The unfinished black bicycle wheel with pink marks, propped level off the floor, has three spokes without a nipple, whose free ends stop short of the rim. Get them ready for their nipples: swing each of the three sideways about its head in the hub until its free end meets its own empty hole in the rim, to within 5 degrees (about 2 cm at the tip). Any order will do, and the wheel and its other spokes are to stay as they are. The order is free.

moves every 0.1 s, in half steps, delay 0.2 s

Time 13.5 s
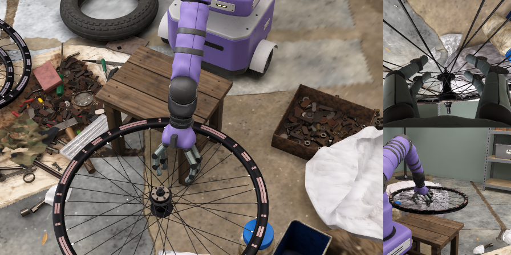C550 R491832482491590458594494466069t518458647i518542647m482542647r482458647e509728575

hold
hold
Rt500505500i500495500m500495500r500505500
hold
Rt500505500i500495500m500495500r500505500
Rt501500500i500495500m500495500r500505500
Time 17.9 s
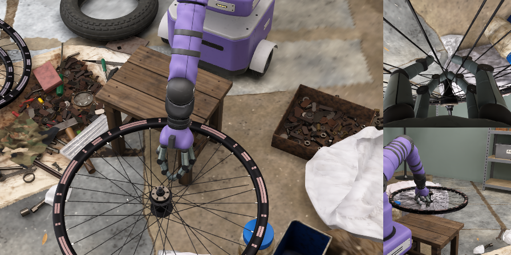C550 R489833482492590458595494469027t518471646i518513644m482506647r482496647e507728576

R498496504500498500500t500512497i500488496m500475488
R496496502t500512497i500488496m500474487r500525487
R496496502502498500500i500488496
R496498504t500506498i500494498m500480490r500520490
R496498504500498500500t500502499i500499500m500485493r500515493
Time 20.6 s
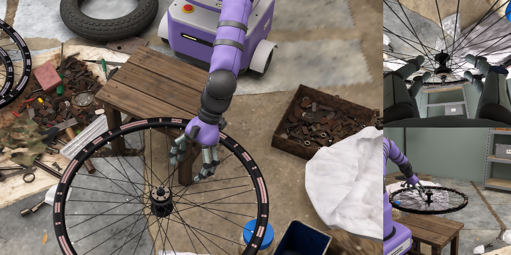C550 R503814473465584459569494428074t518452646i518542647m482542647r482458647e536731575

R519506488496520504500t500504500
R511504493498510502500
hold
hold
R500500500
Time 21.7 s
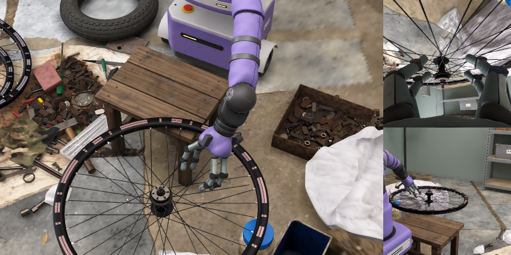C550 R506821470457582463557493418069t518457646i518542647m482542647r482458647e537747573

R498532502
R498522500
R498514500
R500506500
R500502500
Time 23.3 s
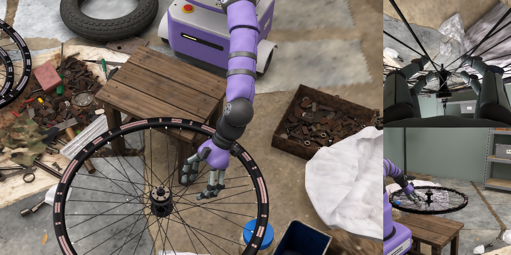C550 R506832470457582463557493418057t518459647i518532647m482532647r482468647e535755573

Ri500495500m500494500r500505500
Ri500495500m500494500r500506500
Ri500495500m500494500r500506500
Ri500500499m500494500r500505500
Rm500494500r500506500
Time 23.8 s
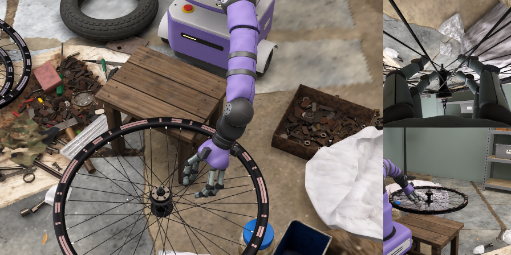C550 R506832470457582463557493418052t518459647i518527647m482524647r482475647e535755573

Rm500494500r500506500
Rm500494500r500506500
Ri500500501m500494500r500506500
Rm500494500r500506500
Rm500494500r500506500
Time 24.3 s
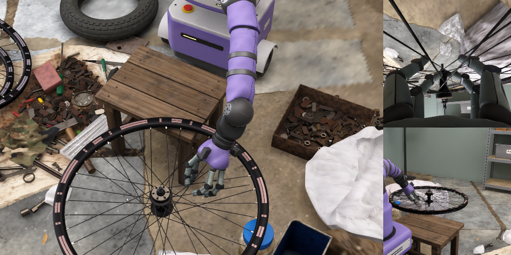C550 R506832470457582463557493418053t518459647i518528646m482515647r482484647e535755573

Rm500494500r500506500
Rm500494500r500506500
Rm500494500r500506500
Rt500502500i500497499m500497499r500502499
Rt500508499i500489497m500491495r500509496
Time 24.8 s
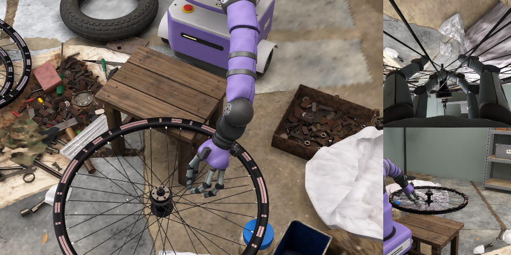C550 R506832470457582463557493418053t518459647i518528647m482507647r482492647e535755573

Rt500514498i500481494m500484491r500516491
Rt500514498i500481494m500483491r500517491
Ri500481494m500483491r500517491
Rt500513497m500482490r500518490
Rt500513497
Rt500515497i500486495m500479490r500521490
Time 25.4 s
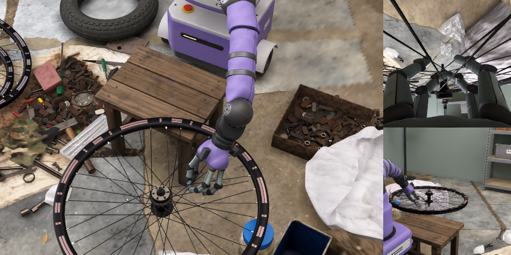C550 R505832470457582463557493418038t518465646i518519645m482505646r482494646e535755573

hold
R500496502502500498500
Rt500512497i500486495m500477488r500523489
R500496502502500496500
R500496504502498496500t500510498i500489497m500476488r500525488
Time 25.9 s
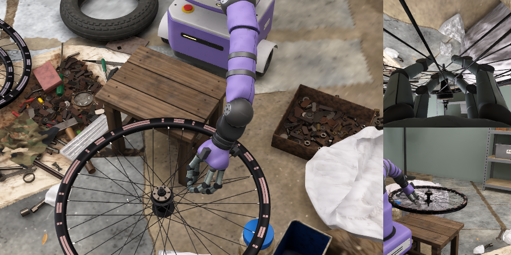C550 R505832471458583464557494418023t518473645i518512643m482504647r482494647e534755573

R498496504502500496500t500509498i500492498
R498498504502500496500i500490496r500526487
R498500504502500496500t500507499i500489496m500475487
R498498504502500496500t500502500i500494498m500481491r500520491
R497498506502500496500t500498501i500500501m500485494r500515494
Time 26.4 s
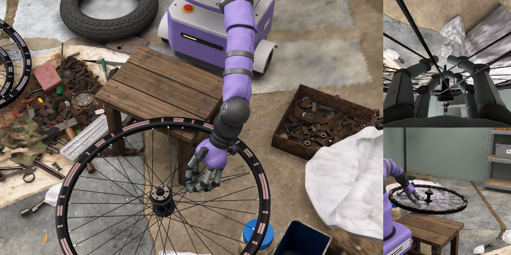C550 R505832471460585465558493419014t518478644i518508643m482505648r482495648e533754573

R495498506502500496500t500499500
R496498504502500496500t500501500i500497499
R496496502502500496500
R498496504502500496500t500503500i500493497m500483492r500517492
R498498504502500496500t500504499i500491496m500481490r500519490
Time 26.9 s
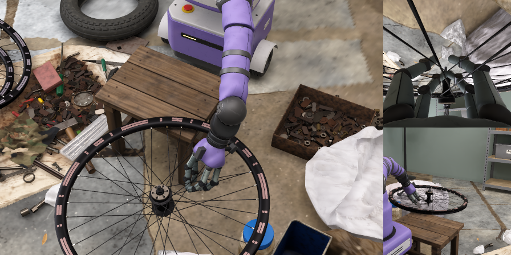C550 R504833472463587467558494419017t518477645i518510645m482506649r482495649e531753572

R496498504502498496500t500505499i500489495m500479489r500521489
R496498504502498496500t500506498i500488495m500477488r500523488
R498498502502500496500t500508497i500487493m500475486r500525486
Rm500474486
hold
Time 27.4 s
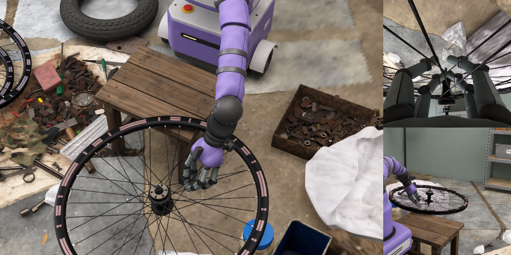C550 R503833473466588468558494419013t518478645i518507644m482504648r482496648e529753572

Rt500508498i500489495
hold
Ri500490496
Ri500490496r500525486
hold
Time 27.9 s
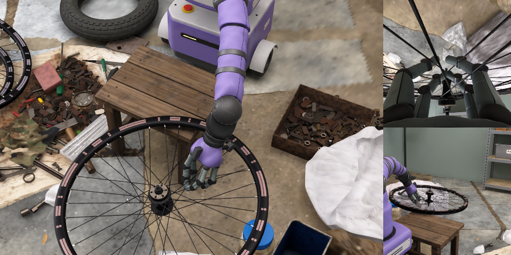C550 R503833473466589469558494419009t518479645i518504642m482504648r482495648e529753572

R502498502
R504498504
R504496502
hold
hold
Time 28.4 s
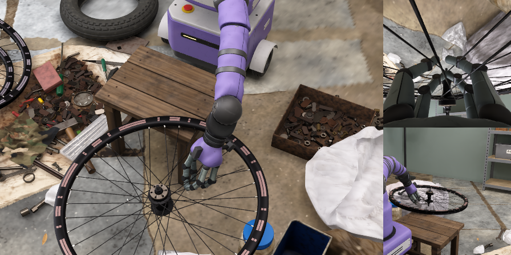C550 R504833473466589469558494419009t518479645i518504643m482504648r482495648e530752572

Rt500504498i500496498m500482490r500520490
Rt500504499m500486493r500516493
Rt500502500i500498500m500495498r500506498
Rt500499500i500499500m500500501r500499500
Ri500500499m500501500r500499500
Rt500499500i500500499m500501500r500498500
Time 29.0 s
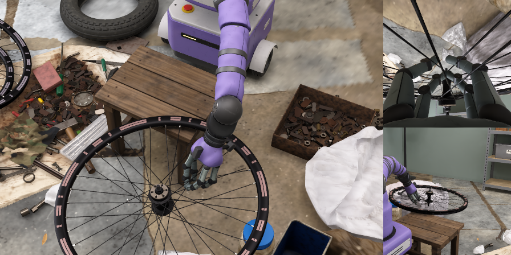C550 R504833473466589469558494419012t518478646i518506644m482504648r482495649e530752572

Rt500499500i500501499m500503500r500498500
Rt500495500i500507500m500507499r500493499
Rt500486500i500517501m500517498r500484498
Rt500480500i500526500m500525498r500475498
Rt500487500i500524499m500522499
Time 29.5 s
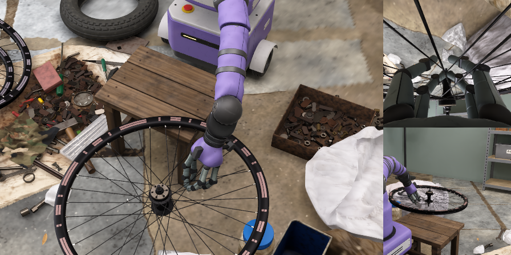C550 R504833473466589469558494419025t518473646i518514645m482509648r482490648e529752572

Rt500496501i500512501
Rt500503501i500501501m500506500
Rt500505500i500496501
Rt500505500
Rt500504500
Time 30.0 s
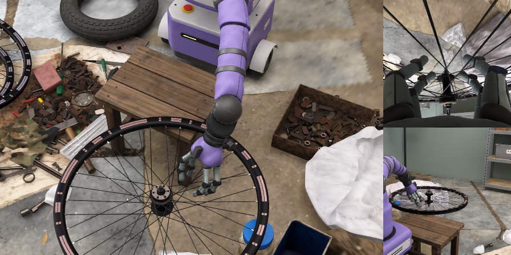C550 R504832473466589469558494419059t518460647i518535646m482533646r482467646e529752572

Rt500504500
Rt500504500
hold
Rt500501500
hold
R500500500500502502500
hold
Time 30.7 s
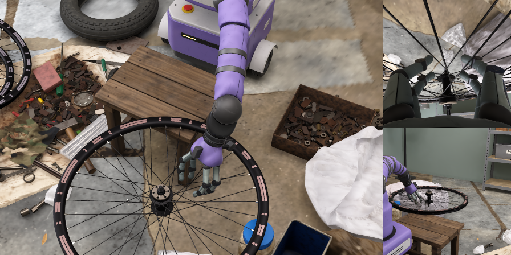C550 R504832473466589469558494419051t518467647i518533646m482533646r482467646e529752572

R500498500498502502500
R500496500496504502500
R500496500498504504500
R500498500498504504500
R502498500498506504500
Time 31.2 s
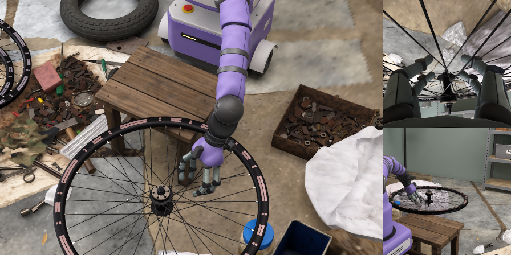C550 R504832473464588469556493417051t518467647i518533646m482533646r482467646e531752572

hold
R500500500498502502500
hold
hold
hold
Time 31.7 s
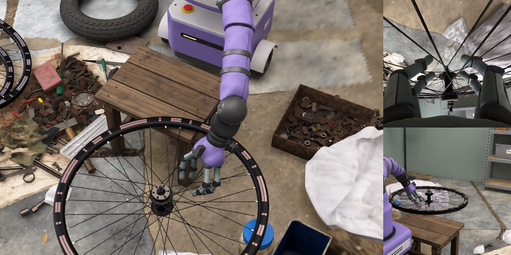C550 R504832473461586468553493416051t518467647i518533646m482533646r482467646e532753572

hold
hold
hold
R498500498
hold
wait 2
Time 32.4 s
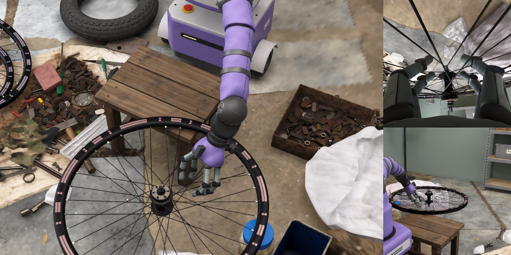C550 R503832473461586468553493416051t518467647i518533646m482533646r482467646e532753572

Rt500503500i500498500m500498500r500503500
Rt500505500i500496500m500495500r500505500
Rt500505500i500496500
Rt500505500i500495500m500495500r500505500
Rt501500500i500496500m500495500r500505500
Rt500499500i500496500m500495500r500505500
R502498500i500496500m500495500r500505500
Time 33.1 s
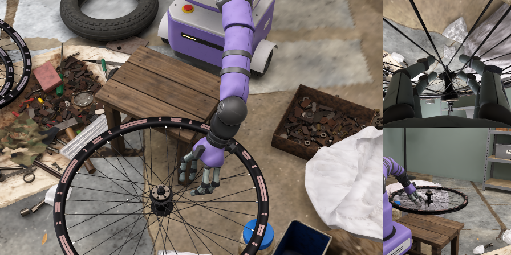C550 R503832473461586468553493416040t518472647i518528646m482527646r482473646e532753572

Ri500496500m500495500r500505500
Ri500496500m500495500r500505500
Ri500496500m500495500r500505500
Ri500496500m500495500r500505500
Ri500496500m500495500r500505500
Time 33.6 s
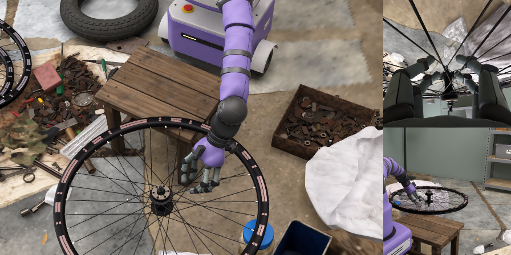C550 R504832473461586468553493416036t518470647i518522646m482519646r482481647e532753572

Ri500496500m500495500r500505500
Ri500496500m500495500r500505500
Ri500496500m500495500r500505500
Ri500499500m500495500r500505500
Ri500501500m500495500r500505500
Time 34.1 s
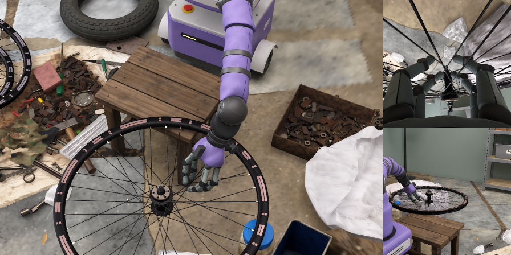C550 R504832473461586468553493416031t518470647i518517647m482512647r482488647e532753572

Rm500495500r500505500
Rm500495500r500505500
Rt500504499i500494498m500496498r500504498
Rt500511497i500486495m500489494r500512494
Rt500514496i500481493m500484491r500516491
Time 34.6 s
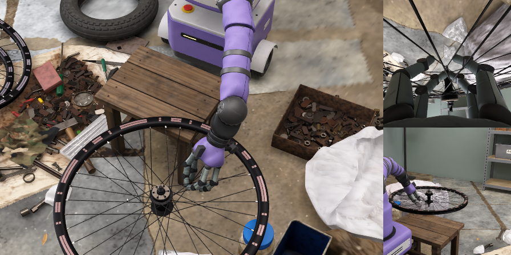C550 R504832473461586468553493416030t518471647i518517646m482506646r482494647e532753572

hold
R502498502t500513496i500483493m500483491r500517491
R502496504t500513496
R502496504500498500500t500514496m500482491r500518491
Ri500488495r500519490
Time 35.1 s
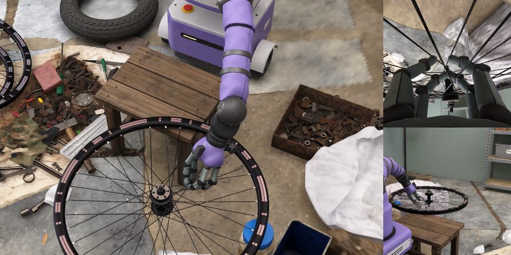C550 R503832474460586468554493416017t518476646i518509644m482505645r482495646e533752572

R502498504
Re512492501
Ri500486494m500481490
R502496502500498500500
hold
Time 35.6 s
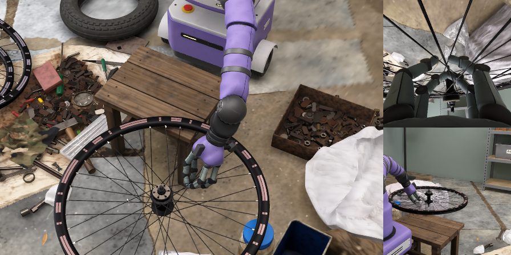C550 R503833474461586468554494416016t518478645i518509644m482505646r482495646e534751573

hold
hold
R505490494500498500500t500506499i500493498m500490496r500510496
R509480491498496502500t500499500i500499500m500499500r500501500
R511470487496494504500i500501500m500501500r500499500
R510462485496494504500t500499499i500503500m500501499r500499499
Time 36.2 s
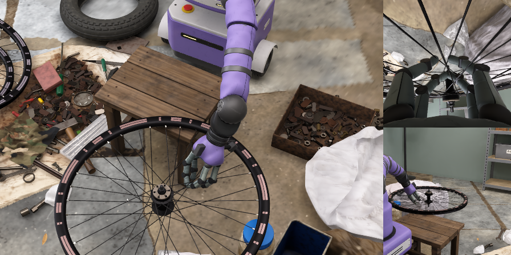C550 R504831474460586467556494417017t518476646i518508644m482506646r482494646e534750573

R503454488498498504500t500497500i500504500m500501499r500498499
R505442490t500497500i500504500m500501499r500500499
R503438508500500502500t500491501i500512500m500513500r500488500
R501440526t500486501i500519502m500524501r500476501e539422516
R504440537t501482501i500522502m500527501r500473501
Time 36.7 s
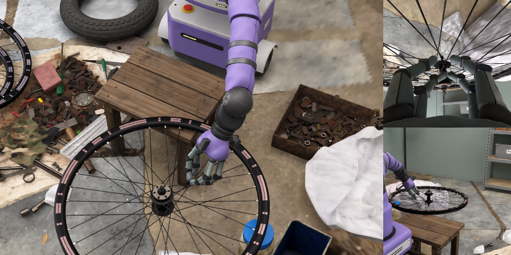C550 R505818472459584464558494419028t518472646i518516645m482511646r482489646e537741574

R504444545t501484500i500519501m500523500r500477500
R503446553t501491500r500486500
R504450559t500498500
R506452565t500502500i500503500
R505456573t500504500
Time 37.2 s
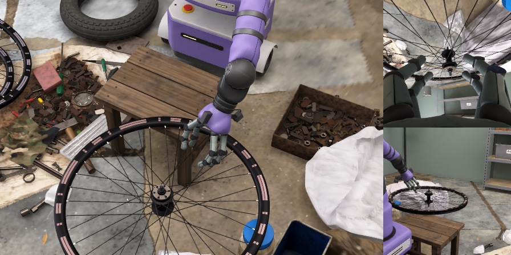C550 R507802485459584464558494419073t519452647i518541647m482541646r482459647e548717582

R504460581t500505500
R506462583
R505468575
R504478561
R503490534
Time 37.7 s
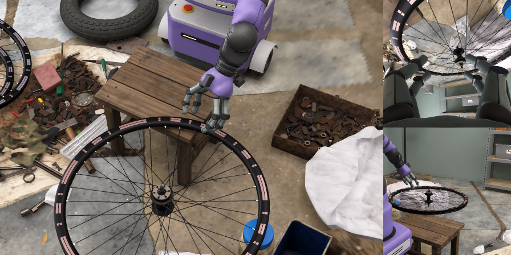C550 R508791506459584464558494419068t519458647i518542647m482542646r482458647e554696597

hold
hold
R500500500
hold
hold
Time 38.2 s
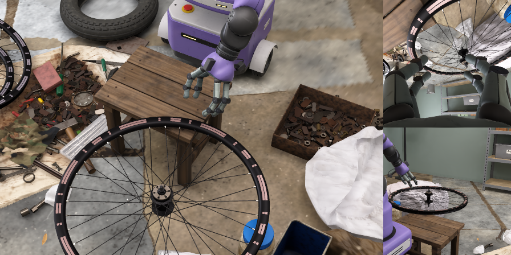C550 R509790510458584464558494419068t519458647i518542647m482542646r482458647e555694600

hold
R500498500
hold
hold
hold
